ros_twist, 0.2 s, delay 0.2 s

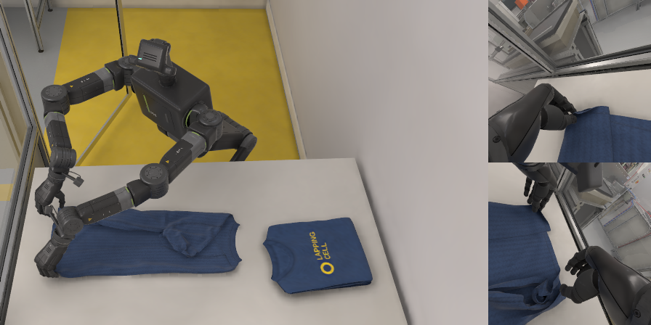R 638 4 867, -9 1 -100, 100 -4 -9, 28, tips 15 25 124, 21 69 125, 4 69 125, -13 68 122, -28 71 109. L 789 170 839, 0 0 -100, -100 6 0, 0, tips 14 -39 126, 21 -54 127, 1 -53 127, -13 -47 122, -28 -49 109. Base. Camera 1119 1140 2465, -53 -37 -76, -64 76 8

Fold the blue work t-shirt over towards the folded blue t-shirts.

right_twist: {linear: {x: 0.003, y: 0.003, z: 0.016}, angular: {x: 0.02, y: -0.08, z: 0.64}}
right_gripper: {position: 0.029}
right_thumb: {thumb_x: 0.000, thumb_y: 0.000, thumb_z: 0.000}
right_index: {index_x: 0.000, index_y: 0.000, index_z: 0.000}
right_middle: {middle_x: 0.000, middle_y: 0.000, middle_z: 0.000}
right_ring: {ring_x: 0.000, ring_y: 0.000, ring_z: 0.000}
right_little: {little_x: 0.000, little_y: 0.000, little_z: 0.000}
left_twist: {linear: {x: 0.000, y: -0.002, z: 0.000}, angular: {x: 0.00, y: 0.00, z: 0.00}}
left_gripper: {position: 0.000}
left_thumb: {thumb_x: 0.000, thumb_y: 0.000, thumb_z: 0.000}
left_index: {index_x: 0.000, index_y: 0.000, index_z: 0.000}
left_middle: {middle_x: 0.000, middle_y: 0.000, middle_z: 0.000}
left_ring: {ring_x: 0.000, ring_y: 0.000, ring_z: 0.000}
left_little: {little_x: 0.000, little_y: 0.000, little_z: 0.000}
cmd_vel: {linear: {x: 0.000, y: 0.000}, angular: {z: 0.00}}
